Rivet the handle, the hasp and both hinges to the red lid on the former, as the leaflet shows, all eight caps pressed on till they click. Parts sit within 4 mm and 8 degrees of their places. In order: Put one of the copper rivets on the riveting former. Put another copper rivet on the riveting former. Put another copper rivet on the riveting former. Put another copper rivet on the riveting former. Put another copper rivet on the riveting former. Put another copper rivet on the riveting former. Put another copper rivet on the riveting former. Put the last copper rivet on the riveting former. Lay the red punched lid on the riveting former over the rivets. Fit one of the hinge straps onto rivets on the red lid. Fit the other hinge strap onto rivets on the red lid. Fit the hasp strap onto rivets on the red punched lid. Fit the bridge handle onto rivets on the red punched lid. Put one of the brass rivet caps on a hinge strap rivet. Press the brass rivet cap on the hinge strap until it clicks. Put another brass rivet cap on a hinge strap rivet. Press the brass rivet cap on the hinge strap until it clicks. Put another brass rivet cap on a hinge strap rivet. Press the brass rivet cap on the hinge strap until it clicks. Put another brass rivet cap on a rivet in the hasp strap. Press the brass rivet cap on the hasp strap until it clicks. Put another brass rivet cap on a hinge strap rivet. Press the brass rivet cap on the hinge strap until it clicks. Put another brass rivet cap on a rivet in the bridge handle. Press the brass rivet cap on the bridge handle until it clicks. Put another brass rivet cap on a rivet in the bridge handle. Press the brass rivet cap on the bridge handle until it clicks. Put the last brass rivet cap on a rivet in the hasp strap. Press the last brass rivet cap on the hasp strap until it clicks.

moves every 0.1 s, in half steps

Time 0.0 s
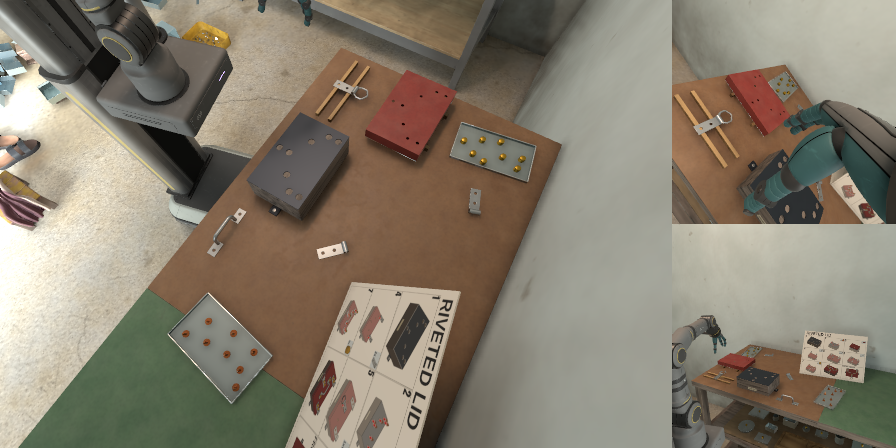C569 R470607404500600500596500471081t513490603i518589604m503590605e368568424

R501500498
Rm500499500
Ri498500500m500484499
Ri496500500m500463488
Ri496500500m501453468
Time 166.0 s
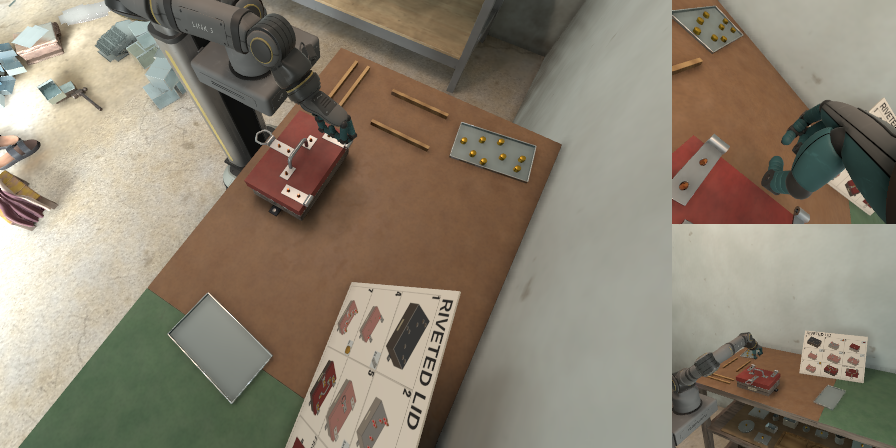C569 R498638351505599490583490445009t515523591i515555592m505536562e401595403

R648544554484490507500t500501500e612456473
R648546554484490507500t500502500
R650548555484490507500t500502499i500497499
R650548555484490507500t500501500i500499500
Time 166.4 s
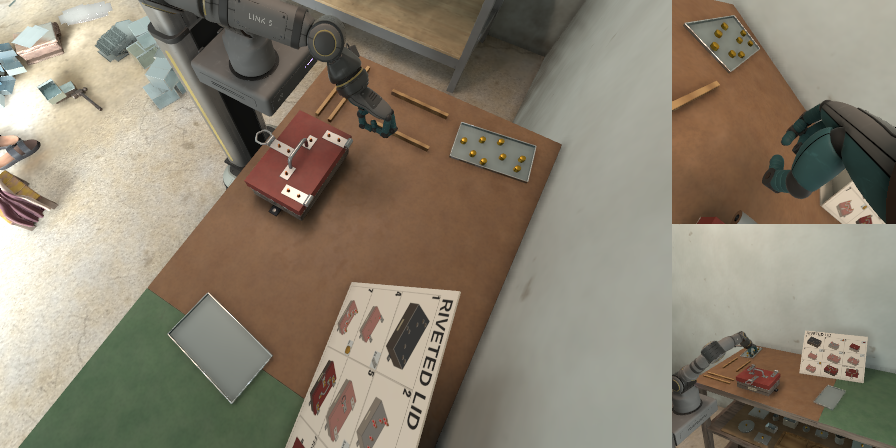C569 R520645359502598483586490450007t515525590i515553592m505536562e418589400

R650548555484490507500t500501499i500497499e639498480
R650546555485490505500t500501500i500499500
R650546555485488505500i501498499
R650548555484488507500i500501500
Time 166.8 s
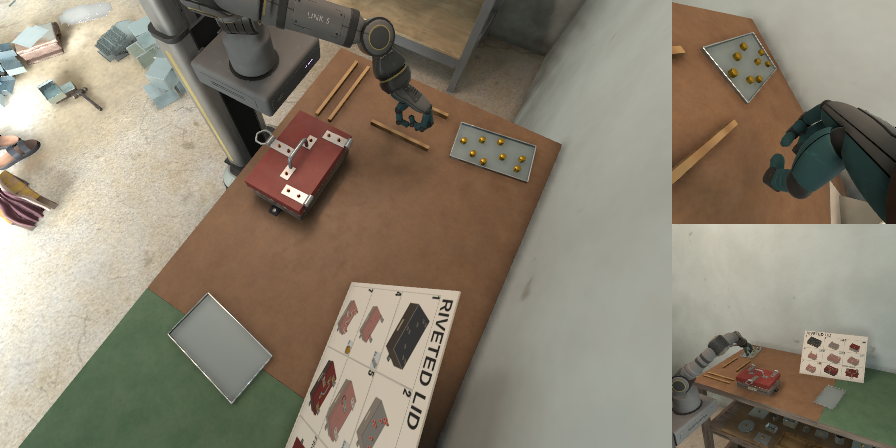C569 R542652367499597476589490456005t515526590i515552591m505536562e439590397

R652550556486490508500i500501500
R650550555484490507500t500501500i499500500e647564504
R648552554484490507500t500501499i500498499
R640554553484490507500t500501500i500499500
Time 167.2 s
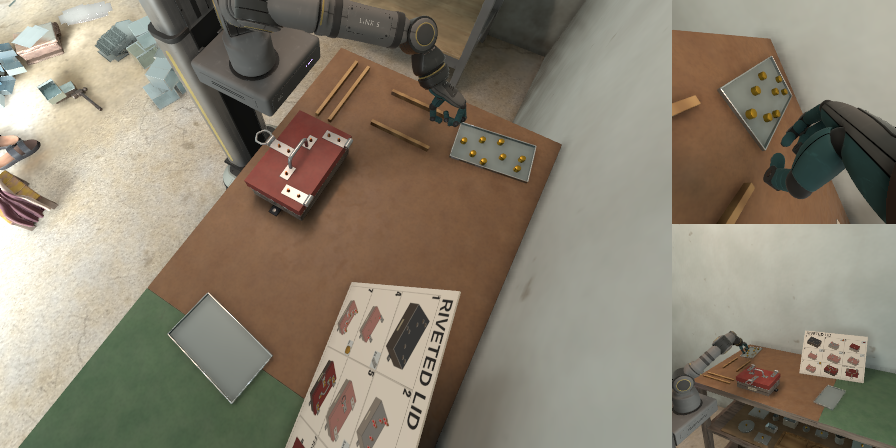C569 R564659375497595469592490461004t515527590i515551591m505536562e461598397

R611560541
R574562529492494503500
R539550515
hold
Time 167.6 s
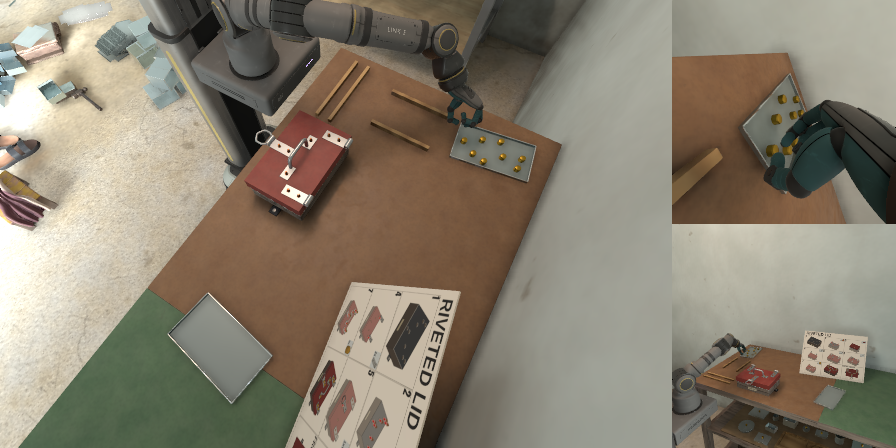C569 R576667380496594465593491464004t515527590i515552591m505536562e475607401

hold
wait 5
R499498497
hold
hold
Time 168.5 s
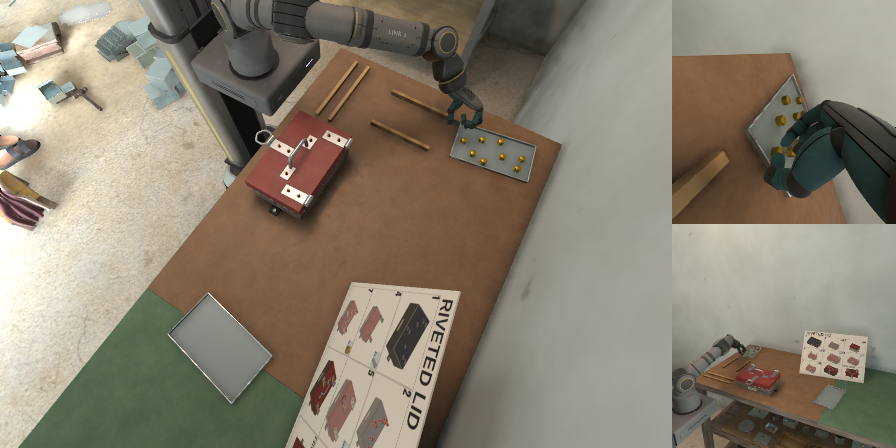C569 R576668380496593465593490465004t515527590i515552591m505536562e476608402

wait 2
R500512500
R503524499
R502536501
R503536499
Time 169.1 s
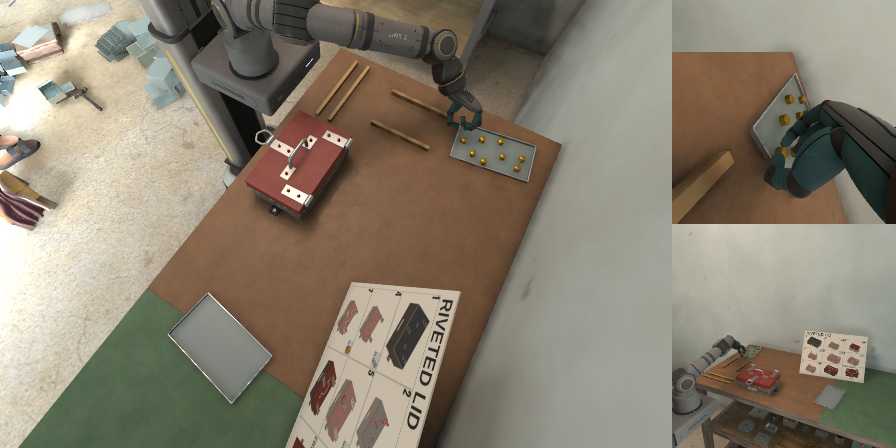C569 R576670380496593465593490465004t515527590i515552591m505536562e476609402

R500528500
hold
hold
Rt499501500i500498500
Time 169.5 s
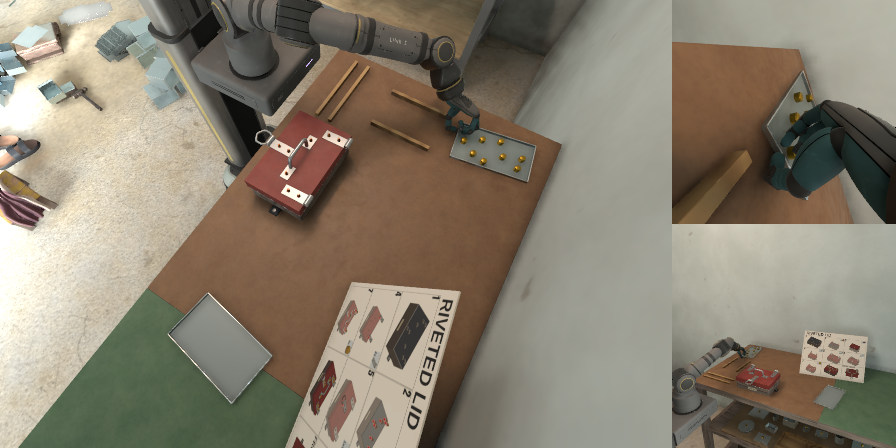C569 R576674380496593465593490465004t515527590i515552591m505536562e477610402

Rt499504500i500496500
Rt500504500i501496500
Ri500495500
Rt500503500i500496500
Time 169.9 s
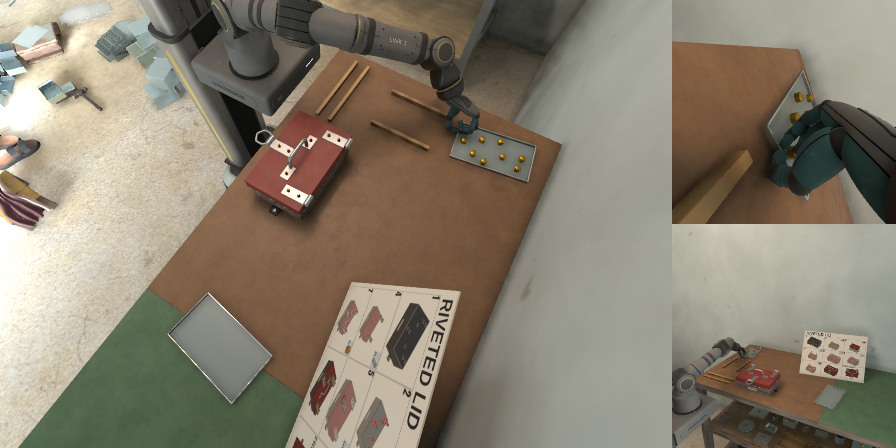C569 R576674380496593465593490465000t515531590i515547591m505536562e477610402

Rt500503500i500496500
Rt500503500i501496500
Rt500500499i500499499
Rt501504497i501495497m500500499
Rt502509494i502492494m500500497
R499500497t501508495
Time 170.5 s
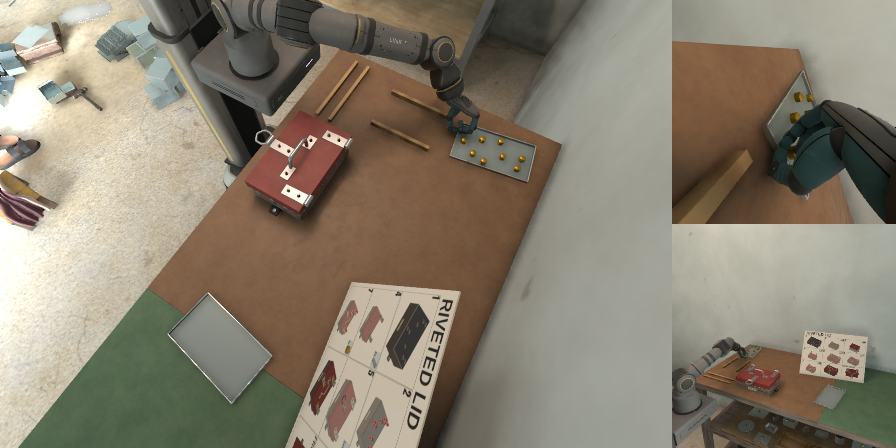C569 R576674380496593465593490465000t515533590i516544591m506536560e477610402

R495500491t501505498i501496498m500500497
R488500482t501503498i501497498m500500497e488502487
R477500465
R468502451t500504498i500496498m500500497
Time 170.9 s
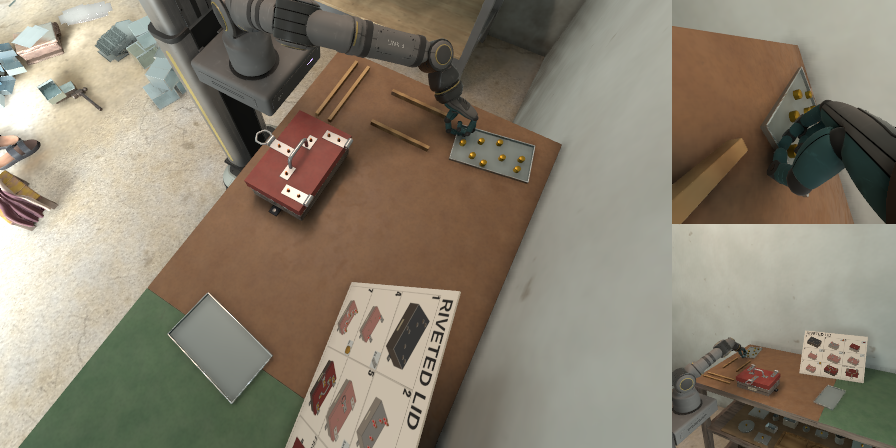C569 R575674378496593465593490465000t515533590i516544591m506536557e476610400

R463500440
R459500434
R458500432t501505498m500500498
R456500431t501506497i501494497
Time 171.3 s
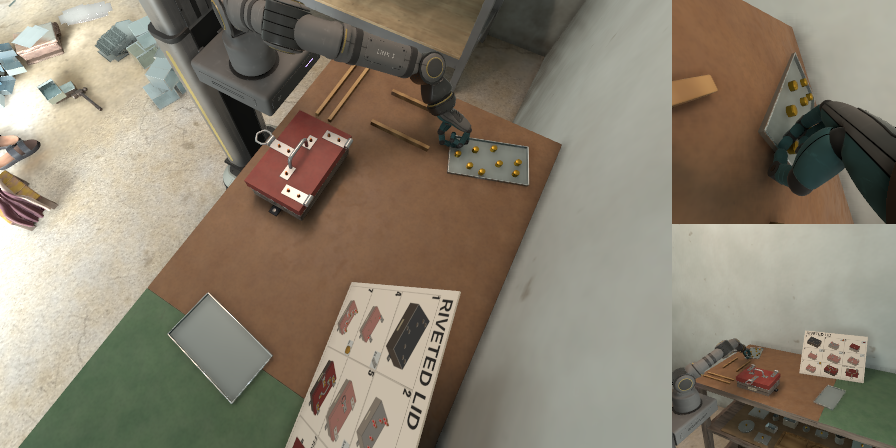C569 R570674369496593465593490465000t514533590i516544591m506536555e471609397

R458500432t501507496m500501498e463502475
R458502432t502509496i502492496
R457502434t502510495i502491495m500501499
R458502432t502511494i502490494
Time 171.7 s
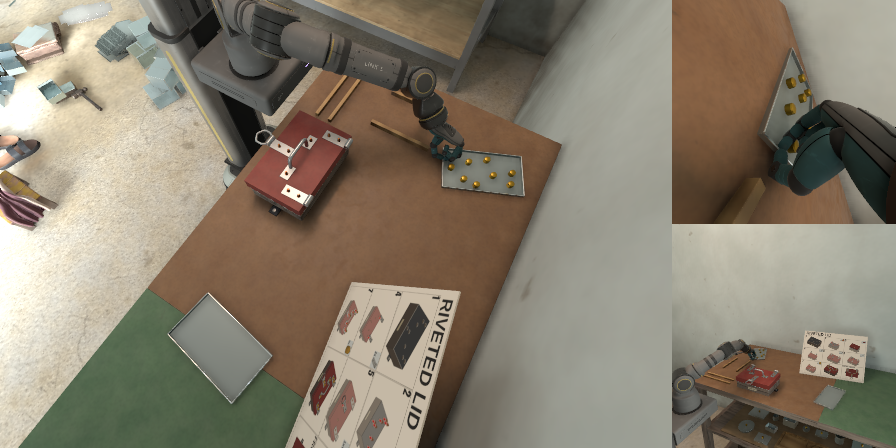C569 R563674358496593465593490465000t514533590i516544591m506538553e466609393

R456502431
R455502433
R450502442
R442502456
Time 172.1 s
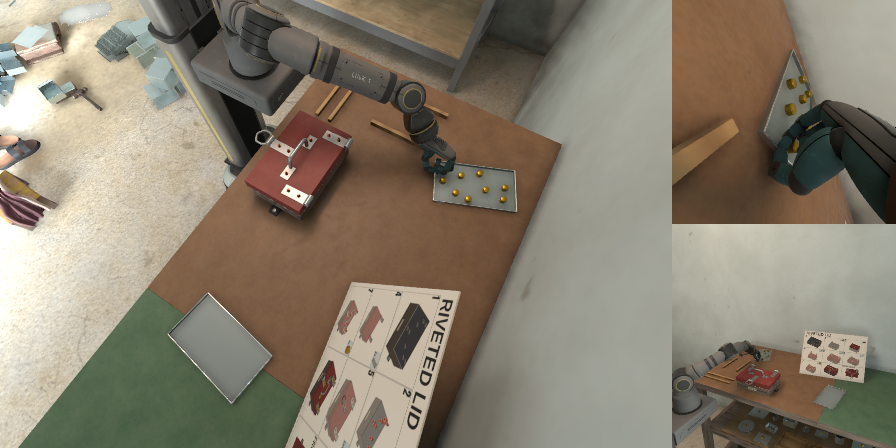C569 R557674348496593465593490465000t514533590i516544591m506538553e461609391

R436502481e446478490
R433502506e442468494
R432502525
R432502536
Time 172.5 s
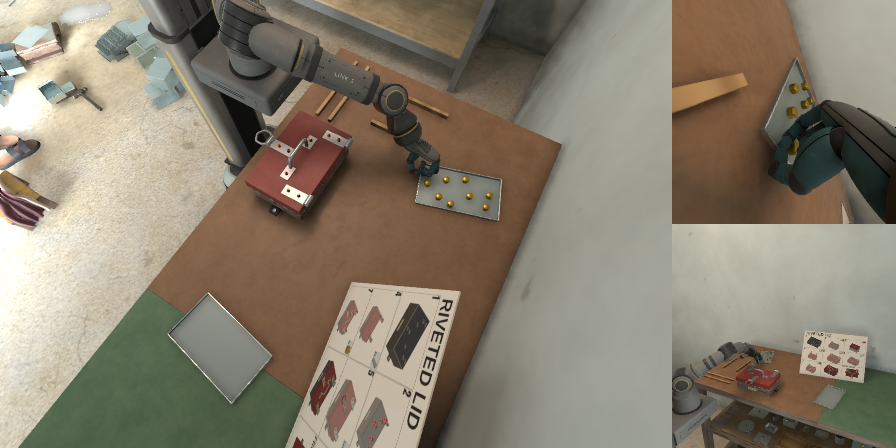C569 R548674348497593464593490465000t514533590i516544591m506538553e453605389

R433502540
R432502542
R434502543
R434502543
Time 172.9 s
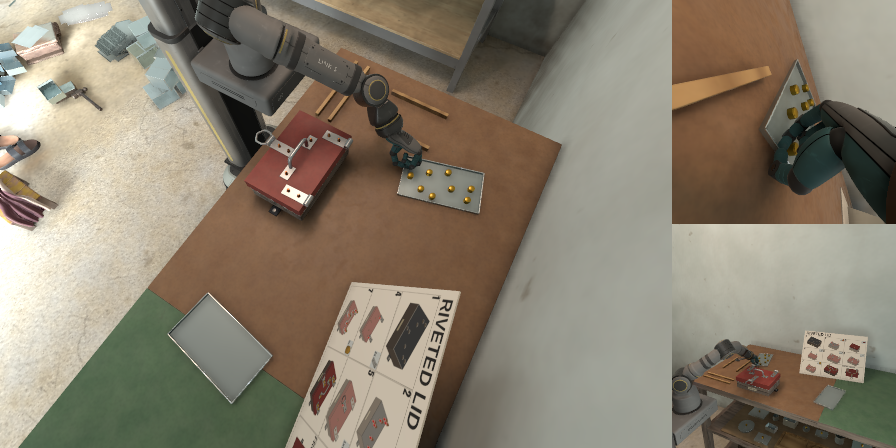C569 R538674354497593464593490465000t514533590i516544591m506538553e445598391

R434502543e448466518
R432502542
R432502542
R434502541
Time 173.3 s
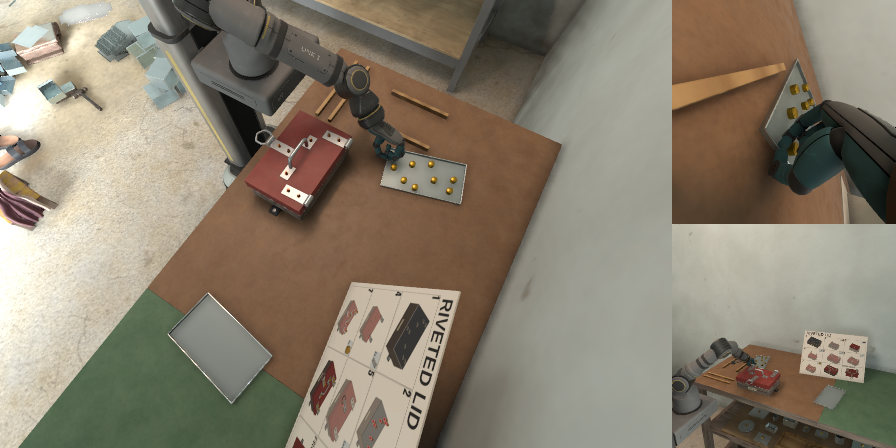C569 R527674360497593464593490465000t514533590i516544591m506538553e437593394

R437502540
R445502536t502508496i501492495
R460502525t500503499i500497499
R477502515t500499500i500501500
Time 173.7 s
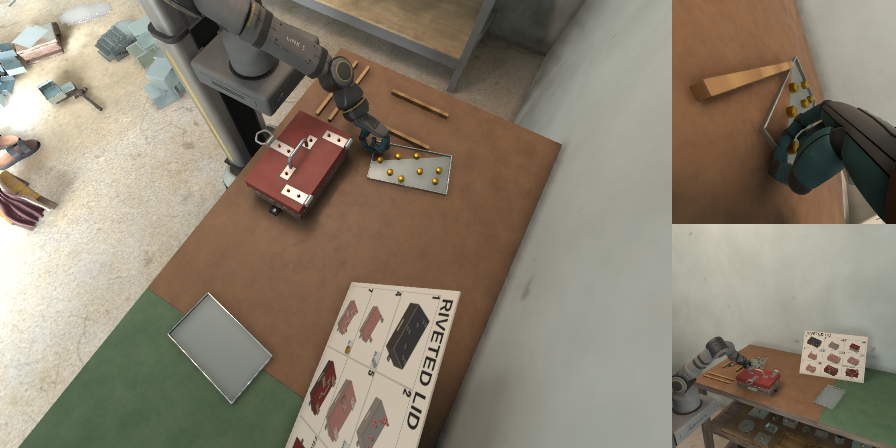C569 R519674365497593464593490465000t514533590i517544592m506538553e431589397

Rt500498500
Rt500497500i500502500
Rt500497500i499503500
Rt500495500i499506500m500500502
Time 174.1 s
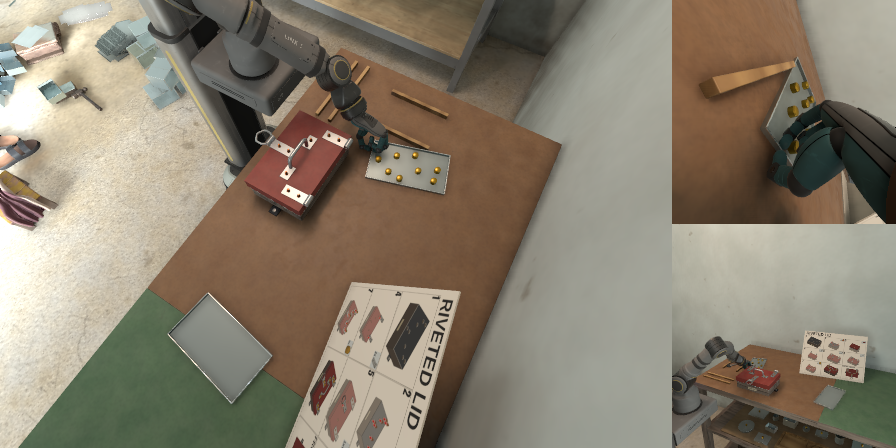C569 R518674366496593465593490465000t514531590i516546591m506538553e430588398

Rt500497500i499507500m500499505
Rt500498500i498506501m500498506
Ri498505501m500499506
Rm500500505
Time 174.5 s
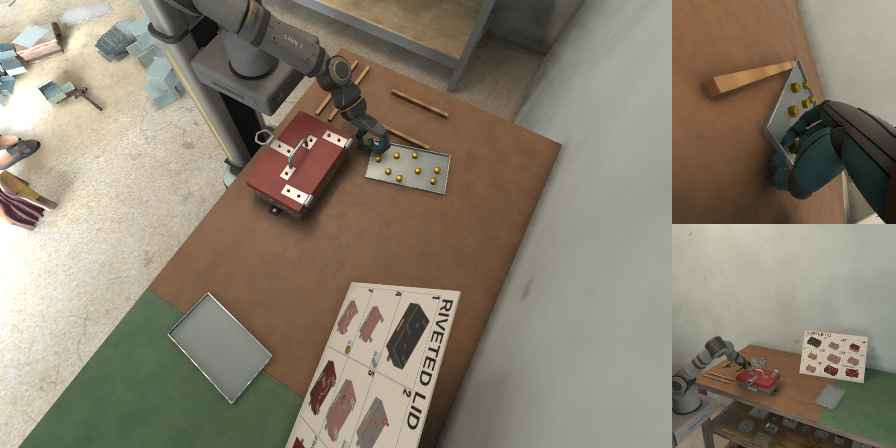C569 R518674366496593465593490465005t514528590i515554591m506536560e430588398

Ri499502501
Ri499500501
hold
Ri499499501
hold
Ri500499501
R501498498i500498500
R503480499
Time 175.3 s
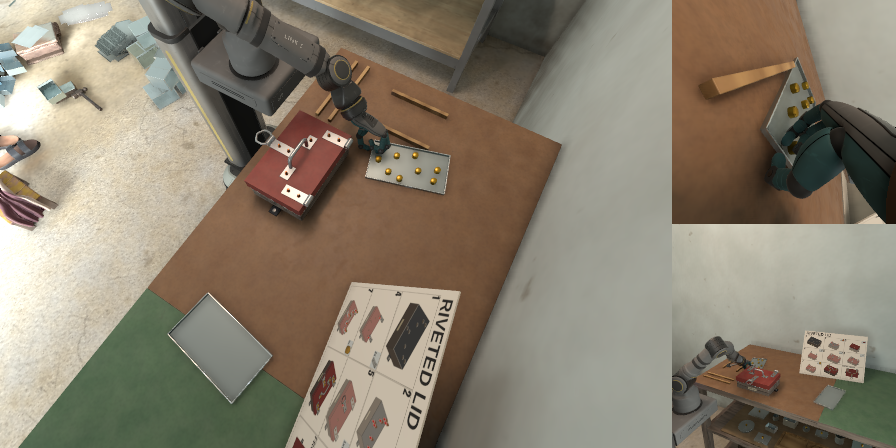C569 R518674366496593465593490465005t514527590i515553592m506536562e430588398

R507458494
R526434482509498499500e510472530
R549420468519496497500e513490510
R576420455526494495500e518528471
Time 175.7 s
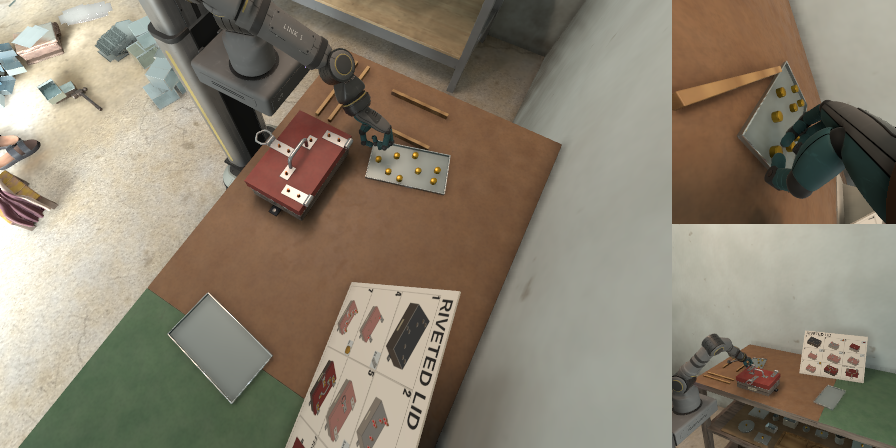C569 R521667364496594467593492465004t514527590i515552592m506536562e431585401

R591432448531490493500t500497500i500502499
R595462445535490494500
R592496446535488494500t500497501i500503500
R590528447534490496500t500496500i499503500
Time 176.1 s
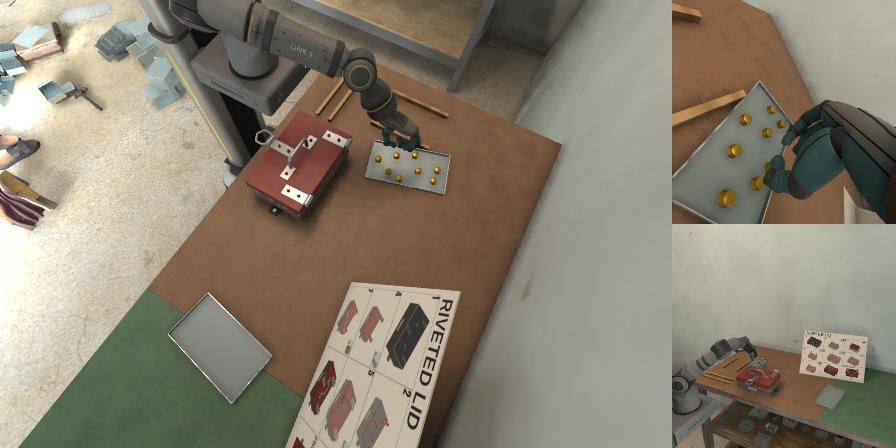C569 R535659357500599483594495467008t514525590i515554591m506536562e436595392

R584552451531490497500i499503500
R565562461525492497500
R545564473516494498500i500501500
R524546484
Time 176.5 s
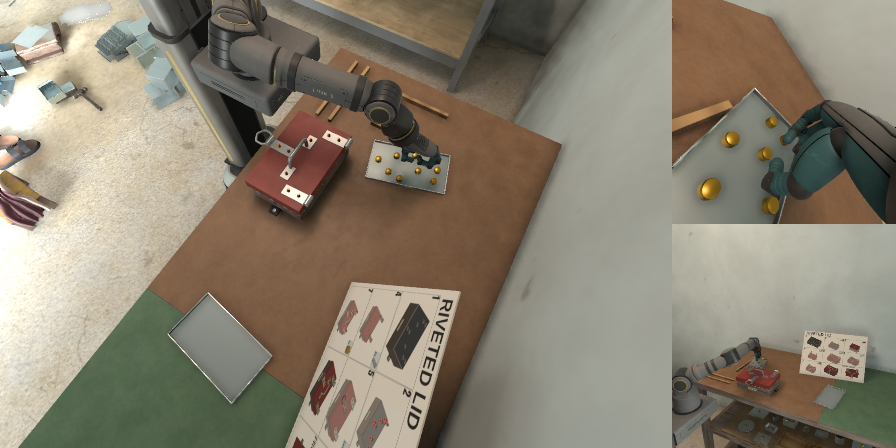C569 R546667351501600498596498471012t514522590i514557591m506536562e447611385

R512526492
hold
hold
hold
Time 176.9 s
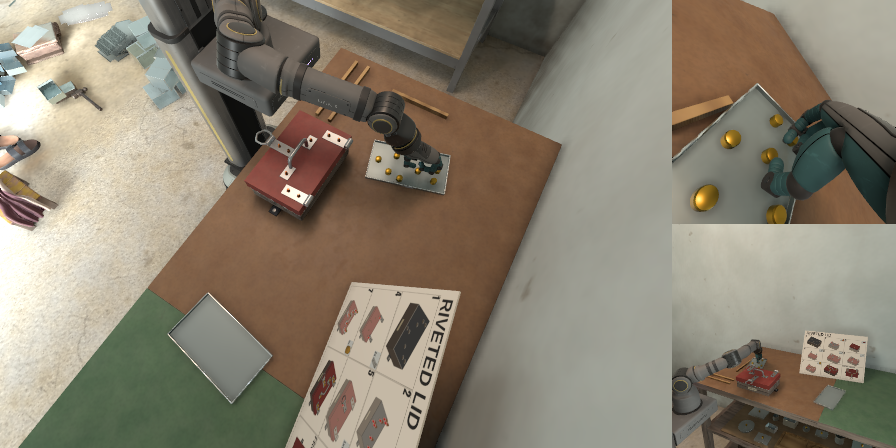C569 R547670350502600499596498472012t514522590i514557591m506536562e448613384

hold
R499508502502500501500
R499516502
R499524502
R500524500t500502500i500498500
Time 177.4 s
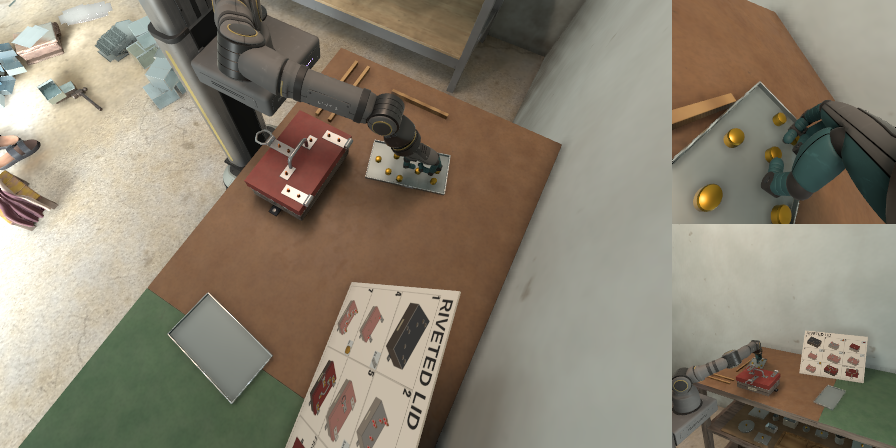C569 R547672351502600500596498472012t514522590i514557591m506536562e449614384

R500520500t500504500i500495500
hold
R500506500t500503500
Rt500502500i500498500
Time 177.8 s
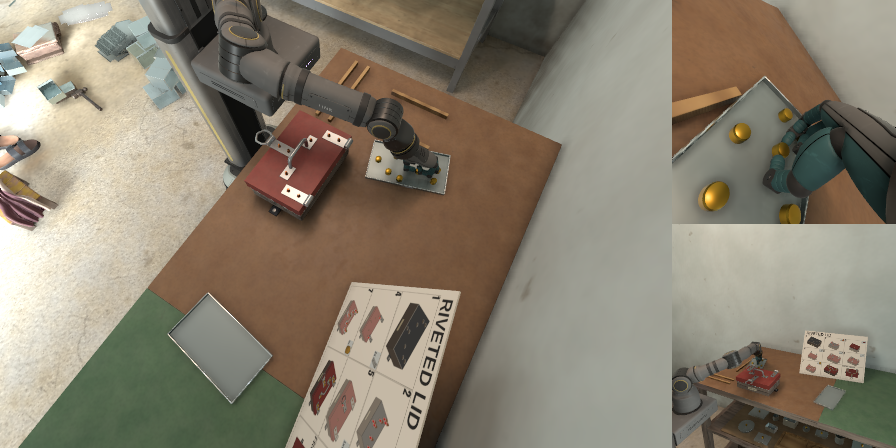C569 R547674351501600500596499472007t514525590i515553591m506536562e449615384

Rt500499500i500499500
Rt500501499i500497499
Rt501504498i501494497m500500498
Rt501507497i502492496m500500497
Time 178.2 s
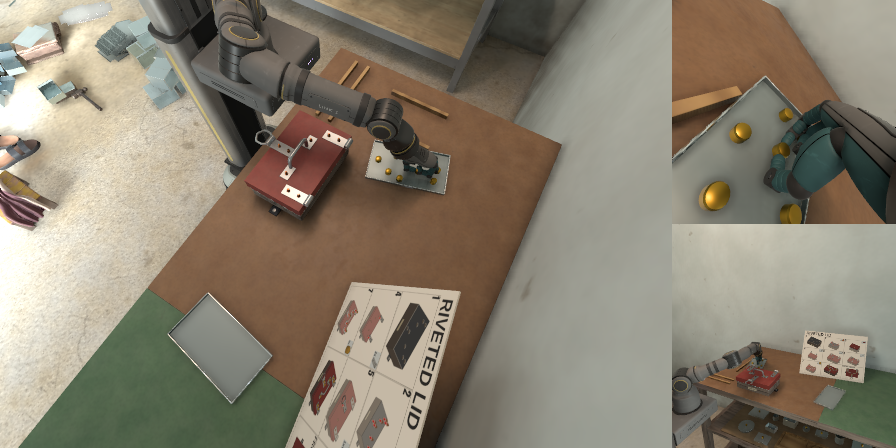C569 R547674351501600500596499472005t514526590i515551591m506536561e449615384

hold
Rt501508497i501492497m500500497
R500494500
R496474505m500500497e489494500
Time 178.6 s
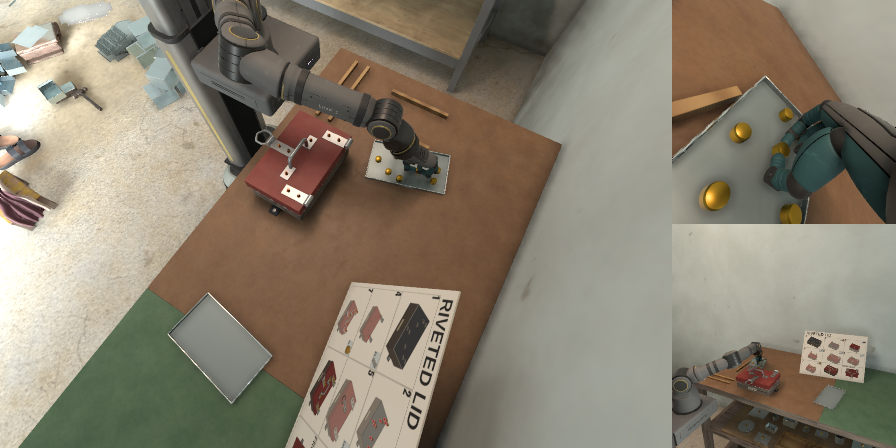C569 R547674351501600500596499472004t515527590i515550591m506536558e449615384

R489452513500502500500t500506498i501493497
R468434537500508500500t500504499i501495498m500500497
R445428564500516500500t500503499i501496498
R424428588500520500500t500502499i501497499m500501498
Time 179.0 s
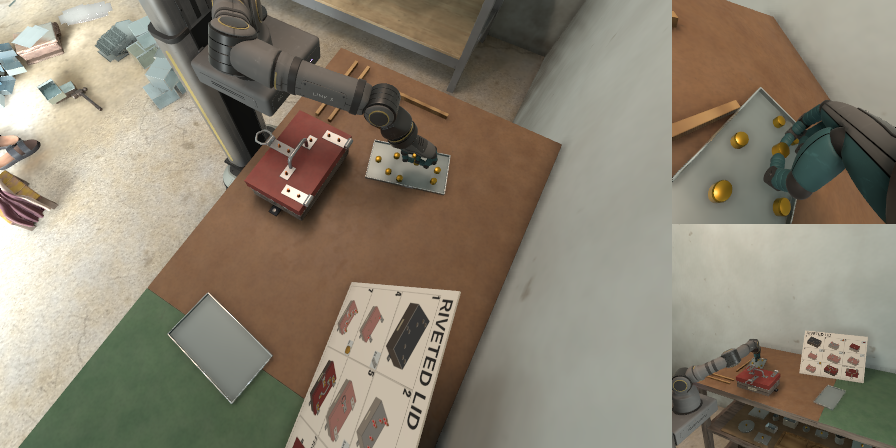C569 R545668353502600500595498470004t515526590i515550592m506537555e444609385

R407432599502524501500t499501499i500498499m500501500e408378565
R395440596502526501500i500499499m500500502e405386579
R390444583502528501500t500501500m500500503
R392454563502540501500m500500504
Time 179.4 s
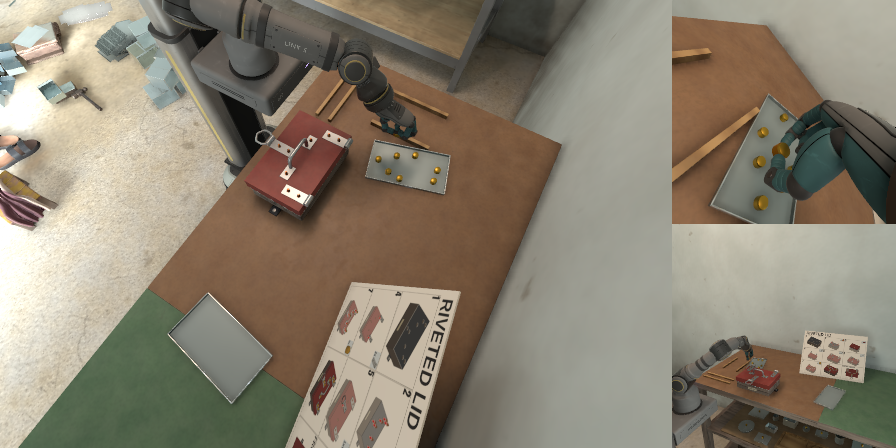C569 R532657366503600499591497459005t514526590i515550592m506537555e430591395

R394462540501552503500
R398472518503566503500t500502499i500498499
R399476501503572503500t500503499i500497499e481430619
R396482485503578503500m500500499e488446607
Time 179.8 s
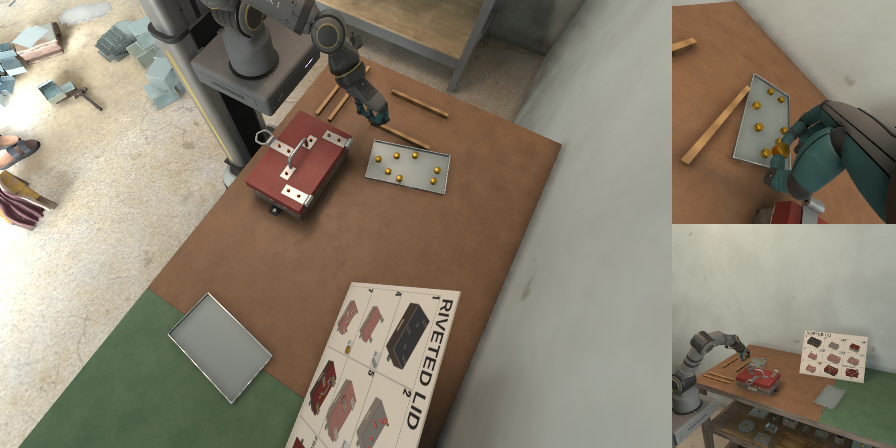C569 R514650372502600499575497433006t514526590i515550591m506537558e423577413

R394482473502578501500t501504499m500500498
R393484466502580501500
R396488463500576500500t500502499
R416504469499562502500
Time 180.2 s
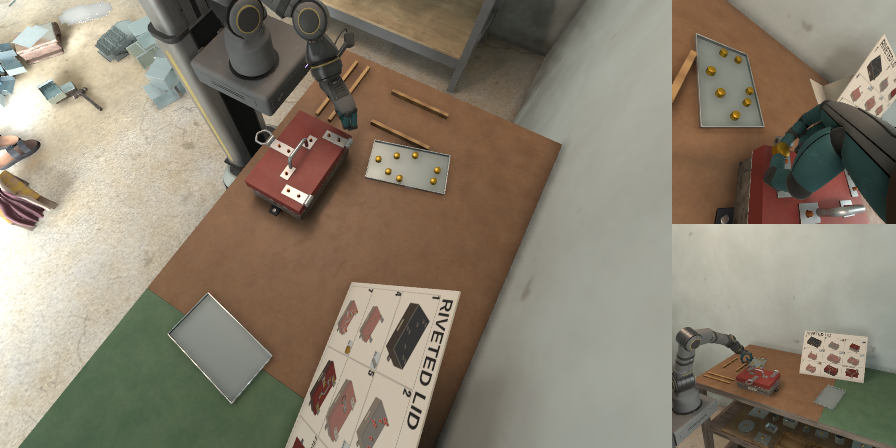C569 R499648368502600499543498410005t515526590i515550592m506537556e420572426

R438520478499546502500
R465526486i500498499m500500501
R483522493t500501500
Rm500500502
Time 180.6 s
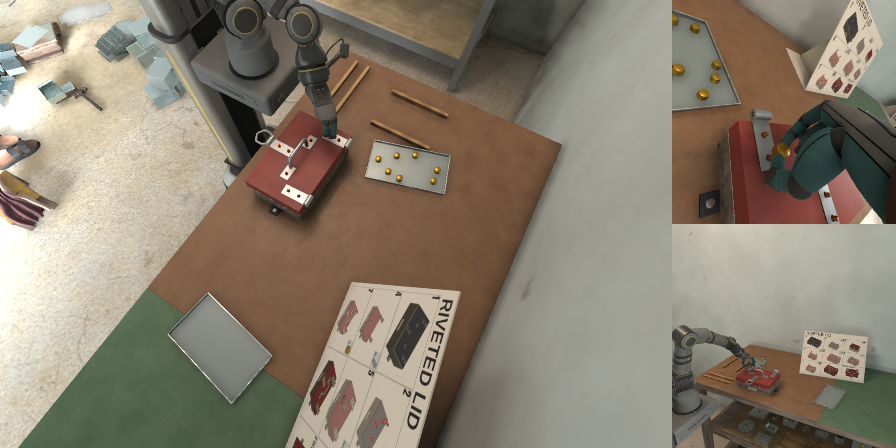C569 R491651365501600498524498403005t514526590i515550592m506537557e422571430

hold
hold
Ri500499500
Rm500500501
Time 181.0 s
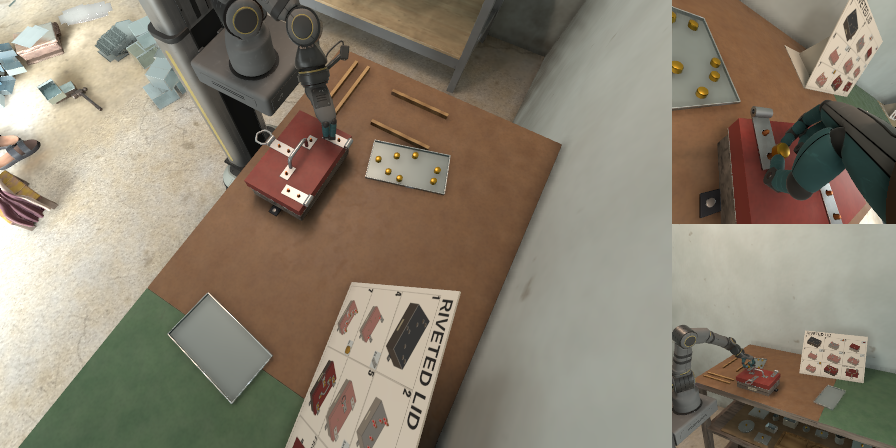C569 R491652365501600498524498403006t514525590i515550592m506537558e423571430

hold
R501502498
R499506497
R499510497m499500501
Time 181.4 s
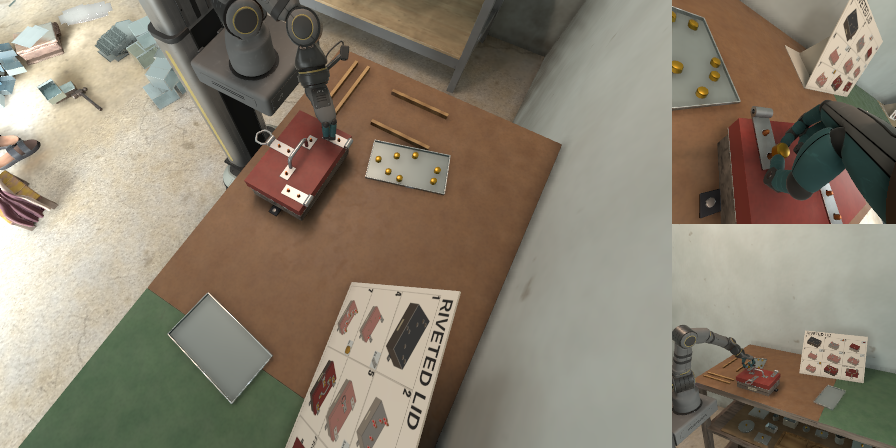C569 R491652365501600498524498403006t514525591i515550592m506537559e423571430

R499516497t500501500
R499518497m500500501
R501516498t500501500i500499500m501500500
R501512498t500499500i500501500
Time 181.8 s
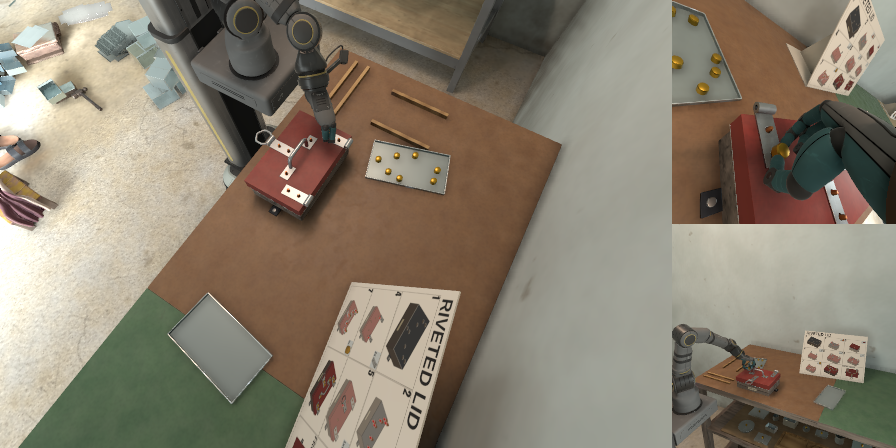C569 R490654365501600498524498403006t514525591i515551592m506537560e425570431

Ri500502500m500500499
Rt500498500i500502500
Rt500497500i500503500
Ri500504500m500500501
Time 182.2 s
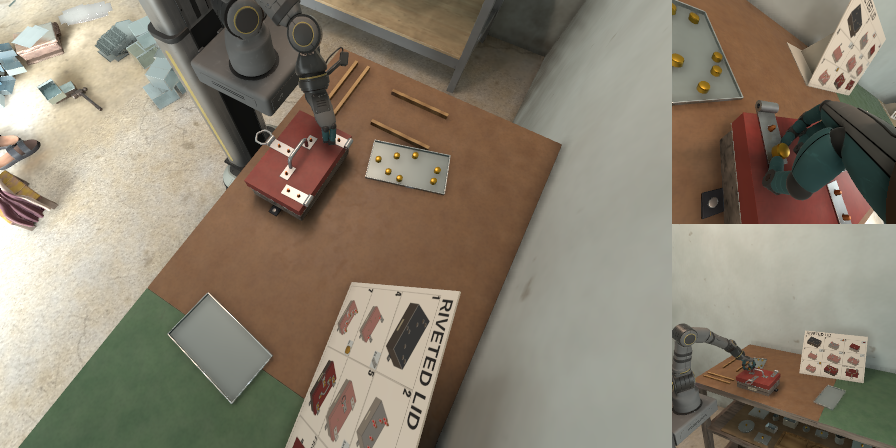C569 R490655365501600498524498403009t514523591i515553592m506537559e426570431

Rt500499500m500500502
Rt500501500m500500502
R500498500m500500502
R500486500
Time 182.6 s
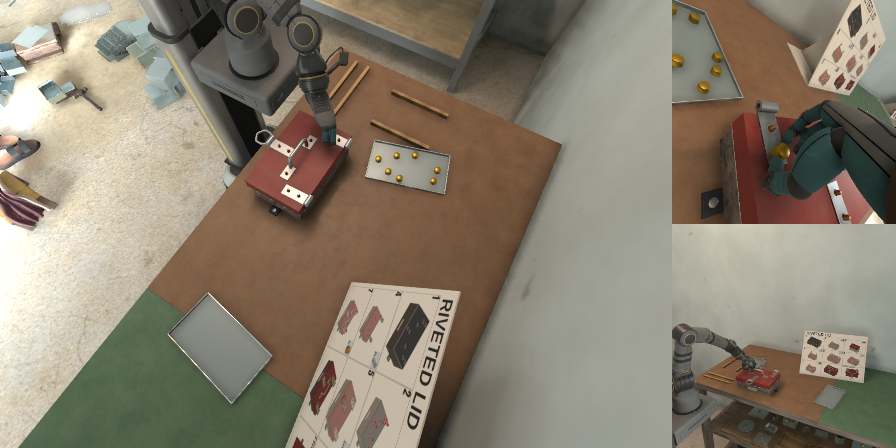C569 R491655365501600498524498403011t514523591i515556592m506537562e426570431

R501472496i499500499
R504472484
R508480473
R508498475
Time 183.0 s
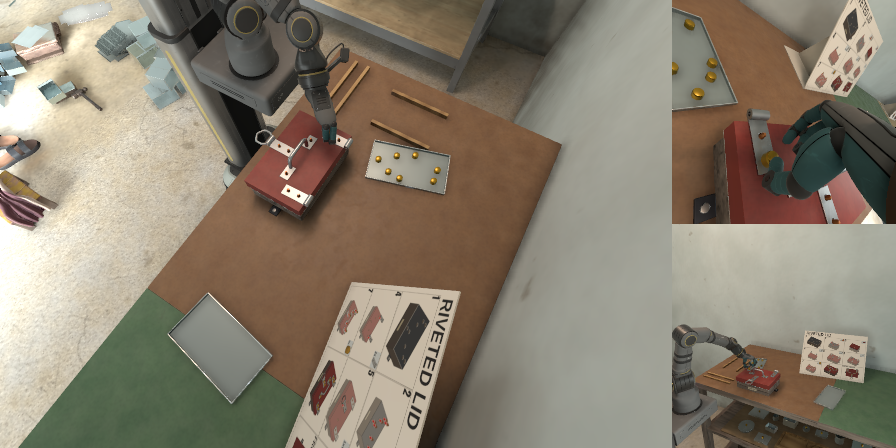C569 R491651363501600498524498403011t514523591i514556591m506537562e424571430

R507512483
R503522493
R501526498
R500524500
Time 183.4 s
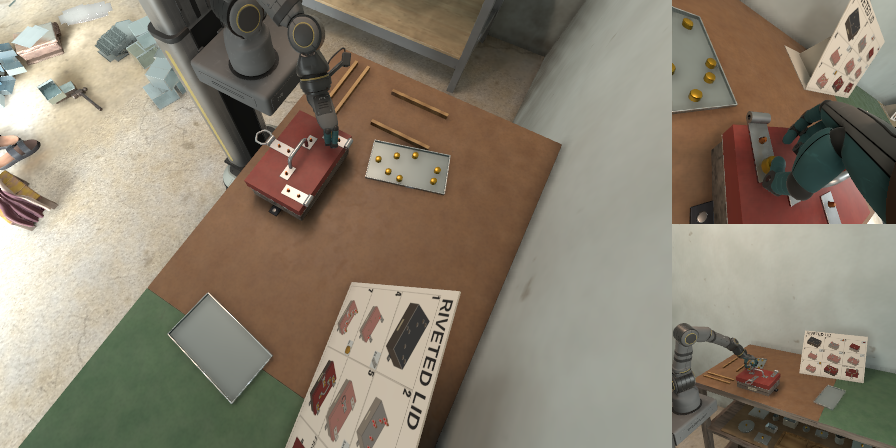C569 R492653362501600498524498403010t514523589i514556591m506537562e428570430

R498522499
Rt501499502
Rt502499503
Rt502498504
hold
R500512496t502497505
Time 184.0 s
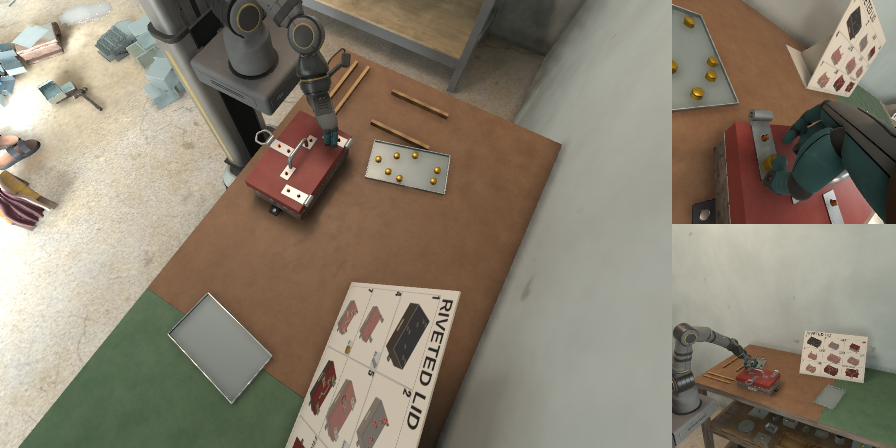C569 R492653362501600499524498403009t514525587i514556591m506537562e429570430

R506492496500500500500
R519472497500496500500t502497506
R555462496500482500500t502496506
R595460499500466500500t502497504
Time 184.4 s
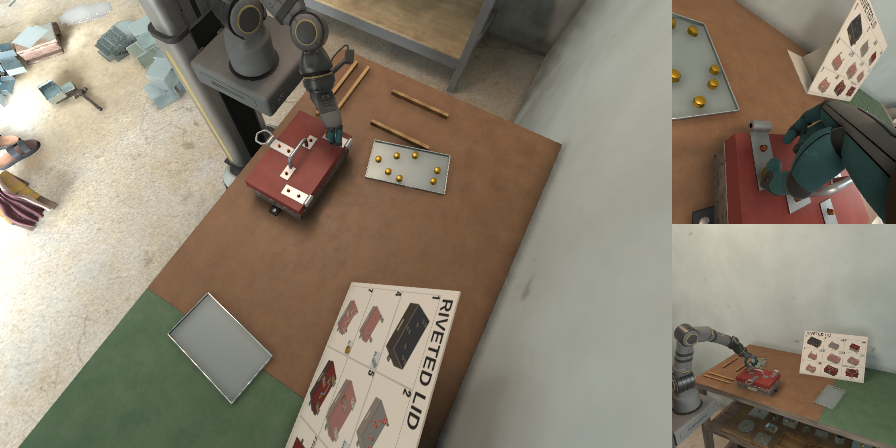C569 R495650361501600499528499404013t515521593i514556591m506537562e427570429

R626478498500454500500t500501499
R641506497500450500500t499501497e534538397
R641542497500450500500e544552382
R634572497498454499500i500501500e556566380
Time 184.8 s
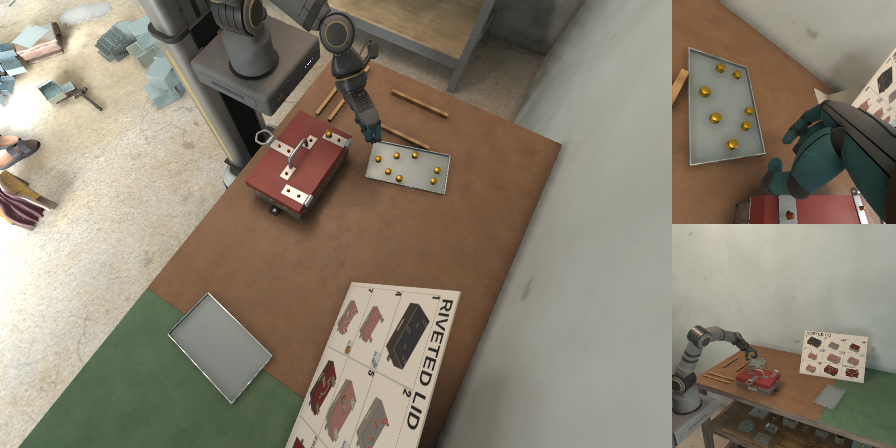C569 R515650361501600499550499414012t515522591i514556591m506537562e432575416

R623594499498456499500
R612602499498460499500
R588598500500468500500
R562584501500478500500
